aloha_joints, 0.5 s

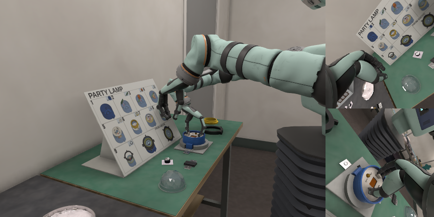R joints 78 42 -69 68 153 -111 -84, 507 -132 59, 7 14 -99, -91 42 -1, 41, tips 12 12 104, 17 65 105, 3 66 105. L joints 80 63 -54 97 96 -79 50, 595 187 217, 0 0 -100, -91 41 0, 7, tips 12 -29 104, 18 -49 105, 4 -49 106. Torso joints 220. Camera 582 876 401, 5 -97 -23, -100 -5 -1
[1.388, 1.108, -0.949, 1.688, 1.680, -1.374, 0.870, 0.09, 0.012, -0.029, 0.104, 0.018, -0.049, 0.105, 0.004, -0.049, 0.106, 1.355, 0.734, -1.209, 1.180, 2.678, -1.939, -1.460, 0.51, 0.012, 0.012, 0.104, 0.017, 0.065, 0.105, 0.003, 0.066, 0.105, 0.220]

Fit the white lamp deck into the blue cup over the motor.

[1.389, 1.108, -0.949, 1.688, 1.680, -1.374, 0.870, 0.09, 0.013, -0.029, 0.104, 0.018, -0.050, 0.105, 0.004, -0.049, 0.106, 1.340, 0.739, -1.198, 1.186, 2.668, -1.928, -1.477, 0.56, 0.012, 0.009, 0.104, 0.017, 0.068, 0.105, 0.003, 0.069, 0.105, 0.220]
